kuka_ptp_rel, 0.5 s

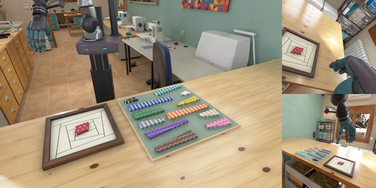R joints 40 3 10 118 35 31 -56, 449 -145 331, 0 0 -100, 100 0 0, 96, tips 15 -12 123, 21 106 124, 4 106 125, -13 107 122, -28 104 102. Torso joints 872. Base. Camera 1300 227 536, -86 7 -51, 10 99 -3

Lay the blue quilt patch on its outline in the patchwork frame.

PTP_REL {A1 -0.01, A2 0.06, A3 0.00, A4 0.00, A5 -0.04, A6 -0.05, A7 0.00}
GRIP(73.8)
SET_index({index_x -5.5, index_y 0.0, index_z 0.0})
SET_middle({middle_x 2.0, middle_y -61.1, middle_z -38.0})
SET_ring({ring_x 2.0, ring_y -65.8, ring_z -32.6})
SET_little({little_x 6.1, little_y -54.6, little_z -3.6})
